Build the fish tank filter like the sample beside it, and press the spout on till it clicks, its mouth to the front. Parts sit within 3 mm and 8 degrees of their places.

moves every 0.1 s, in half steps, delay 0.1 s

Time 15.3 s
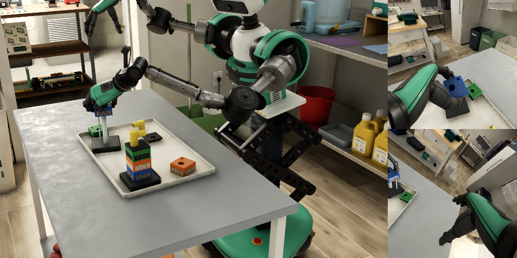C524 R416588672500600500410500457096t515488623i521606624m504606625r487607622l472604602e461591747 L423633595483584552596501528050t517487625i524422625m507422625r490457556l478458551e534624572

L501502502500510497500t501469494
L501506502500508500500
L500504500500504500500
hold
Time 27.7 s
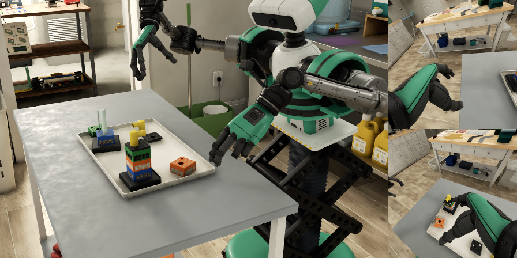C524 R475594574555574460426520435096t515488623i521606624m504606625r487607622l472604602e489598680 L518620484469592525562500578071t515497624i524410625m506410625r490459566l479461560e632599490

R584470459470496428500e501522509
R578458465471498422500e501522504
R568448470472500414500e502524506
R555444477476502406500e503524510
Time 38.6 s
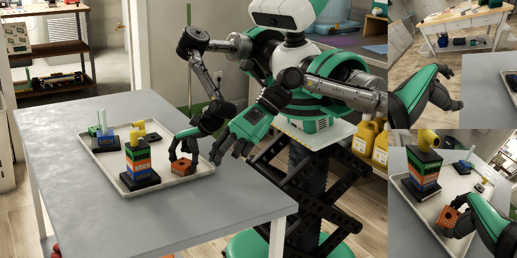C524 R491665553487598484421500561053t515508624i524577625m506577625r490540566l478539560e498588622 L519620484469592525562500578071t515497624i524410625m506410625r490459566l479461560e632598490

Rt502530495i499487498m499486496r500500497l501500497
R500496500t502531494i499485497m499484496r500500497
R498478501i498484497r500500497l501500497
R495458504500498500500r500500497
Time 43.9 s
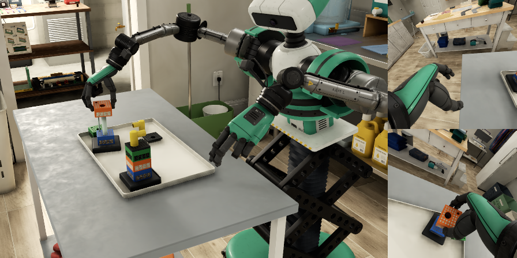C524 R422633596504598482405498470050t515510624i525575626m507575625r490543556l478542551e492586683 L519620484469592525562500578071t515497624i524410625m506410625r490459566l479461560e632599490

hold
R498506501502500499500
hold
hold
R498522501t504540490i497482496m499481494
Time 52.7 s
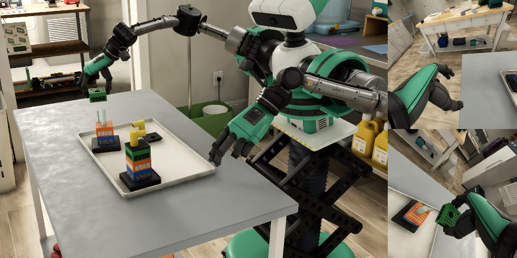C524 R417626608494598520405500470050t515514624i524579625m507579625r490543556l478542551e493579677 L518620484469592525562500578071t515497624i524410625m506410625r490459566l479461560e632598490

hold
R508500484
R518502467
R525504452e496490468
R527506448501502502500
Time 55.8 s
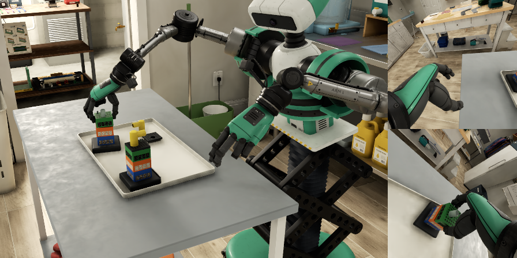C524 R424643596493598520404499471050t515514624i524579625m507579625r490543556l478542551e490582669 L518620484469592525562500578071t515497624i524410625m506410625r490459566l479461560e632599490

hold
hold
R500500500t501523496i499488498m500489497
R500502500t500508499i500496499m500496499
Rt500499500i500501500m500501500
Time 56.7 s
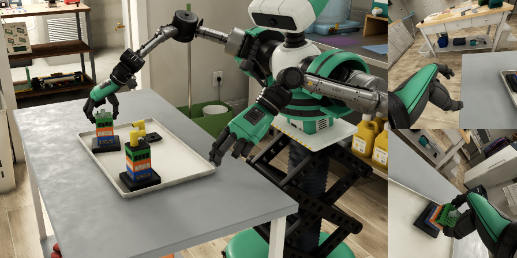C524 R423644596493598520404499471055t515511624i524582625m507582625r490543556l478542551e490582669 L519620484469592525562500578071t515497624i524410625m506410625r490459566l479461560e632599490

R501496502t500491500i500509500m500509500r500497503l501497503
R501478502t500493500i500506500m500506500r500498506l500499504
R501458502499496498500t500497500l500499503
R500450500499484498500r500500503l500500505
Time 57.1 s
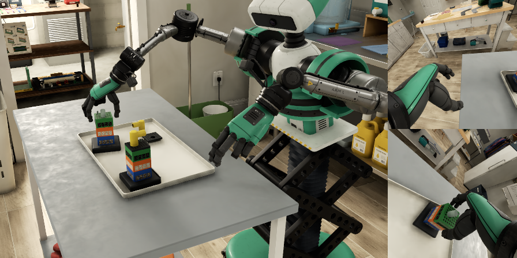C524 R424640596493598520405500470071t515503624i524589625m507589625r490540561l478540554e490581670 L518620484469592525562500578071t515497624i524410625m506410625r490459566l479461560e632599490

R501452502497472500500r500500502
R501452502496464498500r500500502l501500504
R501452502496462498500r500500502
R504456502496462498500r500500502e507496527
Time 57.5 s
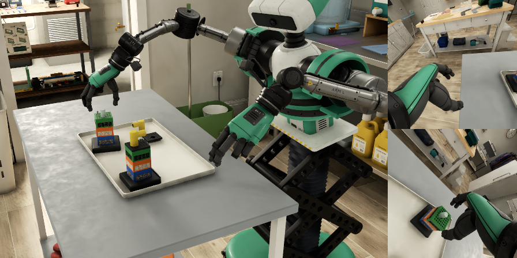C524 R424630596490598516414500449071t515503624i524589625m507589625r490540564l479539559e492581676 L518620484469592525562500578071t515497624i524410625m506410625r490459566l479461560e632599490

R508462504496462498500r500500502
R516474508495462496500
R523488511496462495500
R531500512498462497500
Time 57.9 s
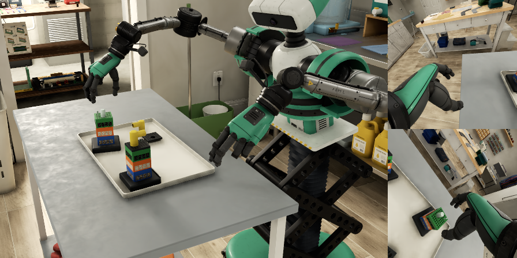C524 R426624597489599510431500428071t515503624i524589625m507589625r490540566l479539559e493582682 L519620484469592525562500578071t515497624i524410625m506410625r490459566l479461560e632598490

R539512513498462497500
R545520517496462495500
R549526519498462494500
R551530519498462494500e514520537
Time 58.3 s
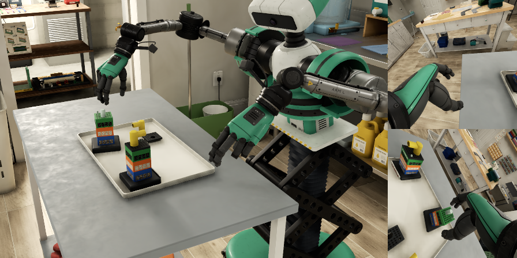C524 R435628600489599505453500412071t515503624i524589625m507589625r490540566l479539559e495587691 L519620484469592525562500578071t515497624i524410625m506410625r490459566l479461560e632598490

R550530518498462494500
R550528518499462496500
R550528518499462496500
R550528518498462494500
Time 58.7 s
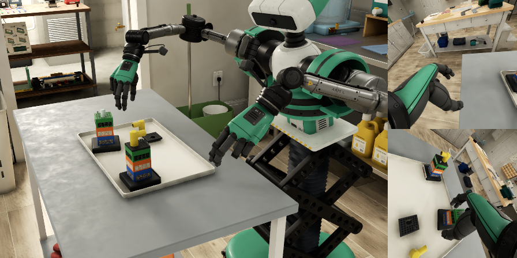C524 R445633603490599502476500403071t515503624i524589625m507589625r490540566l479539559e498590696 L519620484469592525562500578071t515497624i524410625m506410625r490459566l479461560e632599490

R550530521500462493500
R549530519501462494500
R545530517501462494500
R539534513501460494500
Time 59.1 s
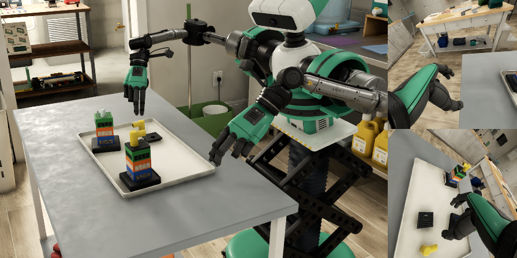C524 R455639607494600500503500400071t515503624i524589625m507589625r490540566l479539559e500595701 L519620484469592525562500578071t515497624i524410625m506410625r490459566l479461560e632599490

R531540512501462494500
R520548507501462494500e492508489
R514552505501462494500
R506552501502464496500
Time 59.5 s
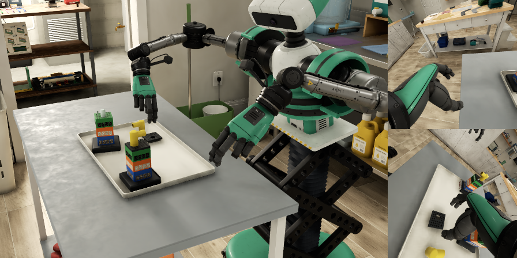C524 R461649609498600499534500406071t515503624i524589625m507589625r490540566l479539559e499598700 L519620484469592525562500578071t515497624i524410625m506410625r490459566l479461560e632598490

R501550502502470496500
R498534501502478499500
R500520500500486500500
R500508500500494500500
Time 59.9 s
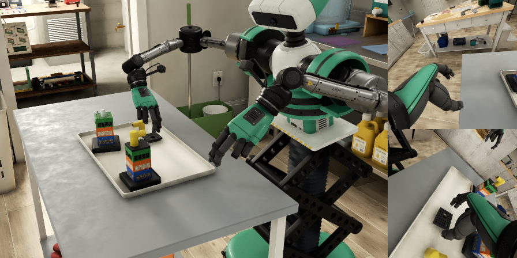C524 R461657609500600500549500413071t515503624i524589625m507589625r490540566l479539559e496601696 L518620484469592525562500578071t515497624i524410625m506410625r490459566l479461560e632598490

hold
R500500500
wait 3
R502512499t500503500i500498500m499498500
R502524499t501512500i499494500m499494499r500500498l500500499
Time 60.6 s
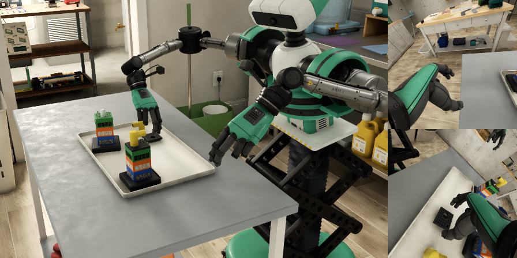C524 R461658609500600500550500413071t515503624i524589625m507589625r490540566l479539559e496601695 L519620484469592525562500578071t515497624i524410625m506410625r490459566l479461560e632598490

R503534500t500505500i499497500m500497500r500501500l500499500
R502534499t500498500i500501500m500501500r500500501
R503528500l500500501
R500520500500500500500
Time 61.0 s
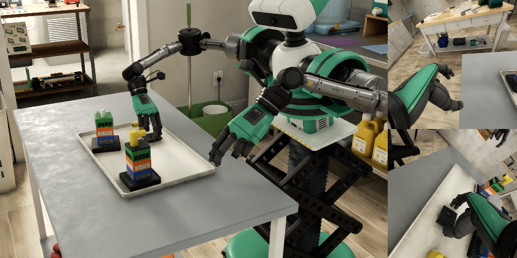C524 R462664609500600500550500413062t515509624i523586625m506586625r490540566l479539559e495603695 L518620484469592525562500578071t515497624i524410625m506410625r490459566l479461560e632598490

hold
hold
hold
Rt500503500i500497500m500497500
Rt500505500i500495500m500495500
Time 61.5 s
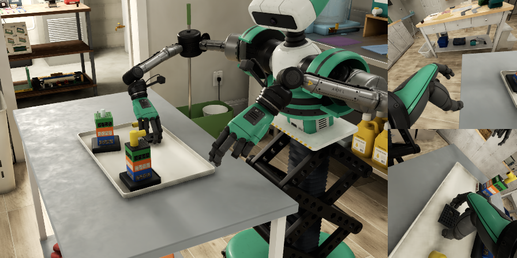C524 R462667609500600500550500413067t515506624i524588625m506588625r490540566l478539560e495604694 L519620484469592525562500578071t515497624i524410625m506410625r490459566l479461560e632598490

Rt500505500i500495500
Rt500504500i500495500m500495500
Rt500504500i500495500m500495500
Rt500504500i500495500m500495500
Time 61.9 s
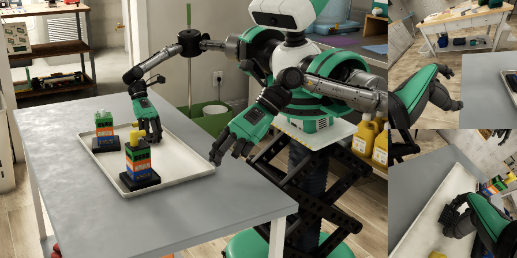C524 R462667609500600500550500413057t515511624i524582625m506583625r490540566l478539560e495604694 L519620484469592525562500578071t515497624i524410625m506410625r490459566l479461560e632598490

Rt500499500i500495500m500495500
Rt500504500i500499500m500499500r500500499
Rt500510499i499497499m500498499r500500497l501500498
Rt501517498i499496499m500496499l501500497
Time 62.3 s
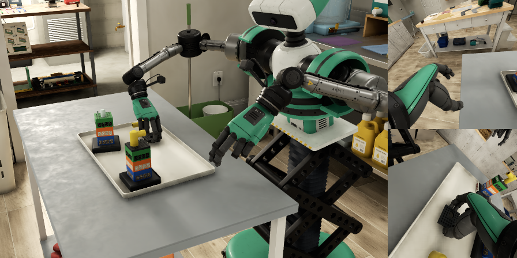C524 R462667609500600500550500413054t515510625i524578625m506579625r490540566l478539560e495604694 L519620484469592525562500578071t515497624i524410625m506410625r490459566l479461560e632598490

R500498500i499494500m500494499r500500497
R500482500t501515499i500491500m500492499r500500497l501500497
R499462498i500491499r500500497e500482500
R494436495500502500500r500500497l500500498e498474497
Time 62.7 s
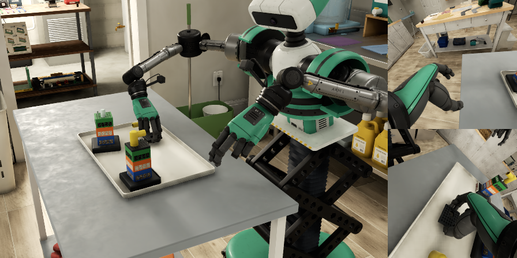C524 R462665609500600500550500413051t515513624i523580626m506580625r490540562l479539557e495604695 L518620484469592525562500578071t515497624i524410625m506410625r490459566l479461560e632598490

R483420490500504500500t501515498r500500497l500500498e496472491
R467416482500508500500e491472477
R452418475500510500500t501516498r500501497l500501498
R440428469500514500500
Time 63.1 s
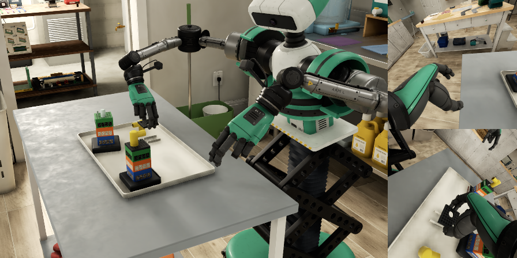C524 R458651607500600500547500412051t515512625i524579625m506579625r490540559l479539554e494598693 L519620484469592525562500578071t515497624i524410625m506410625r490459566l479461560e632598490

R431438463500516500500
R426440460500518500500r499501499l500501499
R426440460500518500500
R427440461501518502500e485474415
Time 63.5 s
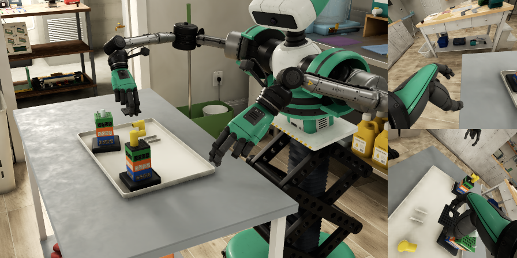C524 R444637600501600499537499407051t515513625i524579625m506579625r490541557l479540552e490594680 L518620484469592525562500578071t515497624i524410625m506410625r490459566l479461560e632598490

R430444462501516502500r500502499l500501499e492472404
R438468466501514502500
R450492472500512503500
R472518486
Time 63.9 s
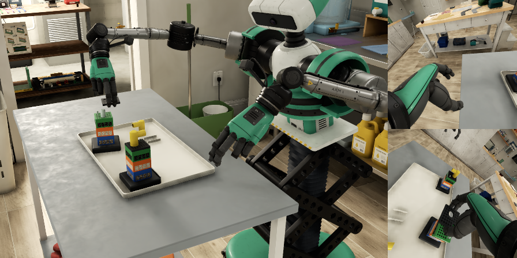C524 R430626592501600500526500403051t515513625i524579625m506579625r490543556l478542551e487590661 L518620484469592525562500578071t515497624i524410625m506410625r490459566l479461560e632598490

R490522497
R497516502
hold
R500500500
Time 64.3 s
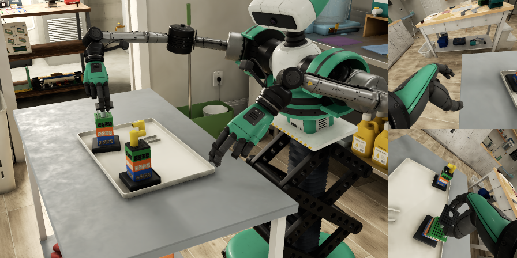C524 R426630590500600500523500403051t515513625i524579625m506579625r490543556l478542551e487592656 L518620484469592525562500578071t515497624i524410625m506410625r490459566l479461560e632598490

hold
hold
hold
R493504515
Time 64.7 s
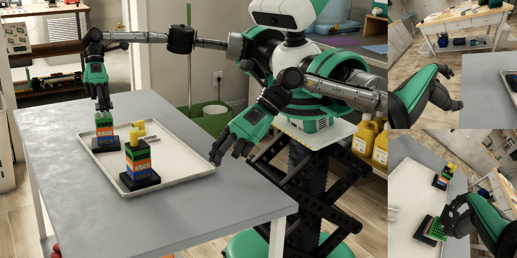C524 R426630590500600500523500403051t515513625i524579625m506579625r490543556l478542551e487592656 L518620484469592525562500578071t515497624i524410625m506410625r490459566l479461560e632598490

R488508528498502501500
R487510529
R493510520500502503500
R495514511500500503500
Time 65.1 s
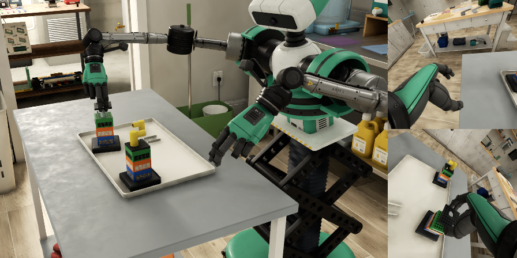C524 R424632595499600499522500403051t515513625i524579625m506579625r490543556l478542551e487593660 L518620484469592525562500578071t515497624i524410625m506410625r490459566l479461560e632598490

R498518504
R500524500
R500526500
R501526502
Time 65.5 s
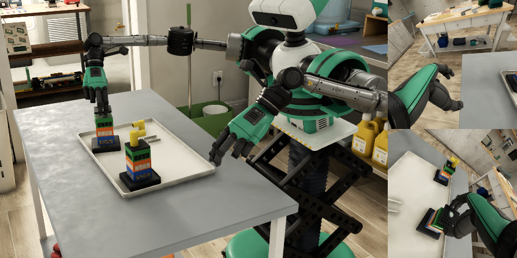C524 R424636595498600499523499403051t515513625i524579625m506579625r490543556l478542551e487594661 L519620484469592525562500578071t515497624i524410625m506410625r490459566l479461560e632598490

R501522502
R500514500
Rt502516498
hold
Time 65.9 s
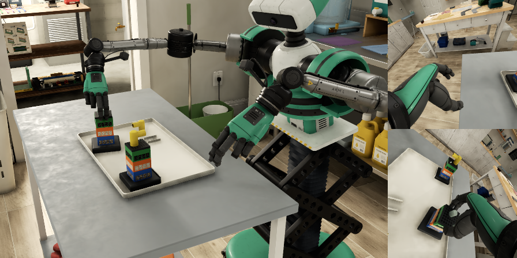C524 R423640596498600499523499403051t515513625i524579625m506579625r490543556l478542551e486597662 L519620484469592525562500578071t515497624i524410625m506410625r490459566l479461560e632598490

hold
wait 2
R500502500
hold
hold
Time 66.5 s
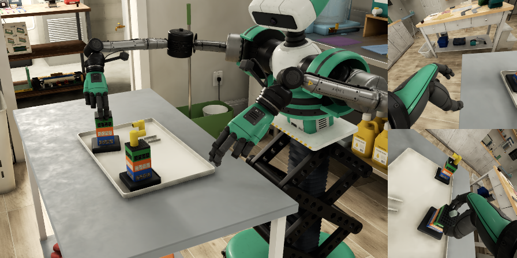C524 R423640596498600499523499403051t516513625i524579625m506579625r490543556l478542551e486597662 L519620484469592525562500578071t515497624i524410625m506410625r490459566l479461560e632598490

R500502500t501512499i499494500m500495499
R500504500t500504500i500498500m500498500
Rt500499500i500501500m500501500
Rt500499500i500501500m500501500
Rt500499500i500502500m500502500
Rt500498500i500503500m500503500
Rt500495500i500506500m500506500r500499501l500499501
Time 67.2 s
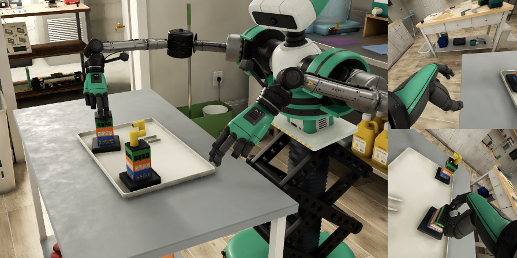C524 R423641596498600499523500403055t516510625i524581625m506581625r490543556l478542551e486597662 L519620484469592525562500578071t515497624i524410625m506410625r490459566l479461560e632598490

R502494499t500493500i500508500m500508500r500499502l500500503
R503478500r500498506l500499504e500482500
R505460504r500499504l501497504
R518452521500496500500t499499500l501498505
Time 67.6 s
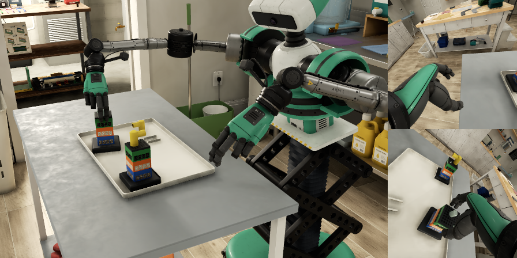C524 R424639596498600499523500403069t516504625i524588625m506588625r490542559l478541554e487596662 L518620484469592525562500578071t515497624i524410625m506410625r490459566l479461560e632598490

R533458542499490498500m500501500r500498503
R549488563500484497500r500498503
R559520574500482497500r500499503l501500502
R561538577500480497500e524518597
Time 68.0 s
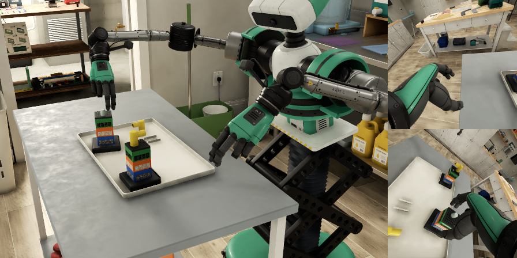C524 R431633605499600499530500405072t515503625i524589625m506590625r490539564l478539559e489594678 L519620484469592525562500578071t515497624i524410625m506410625r490459566l479461560e632599490

R561542577500480497500r500501501e528518589
R563540576500480497500r500501501e532516581
R561542574500482497500r500501501e535518576
R550550562500484497500e528520556
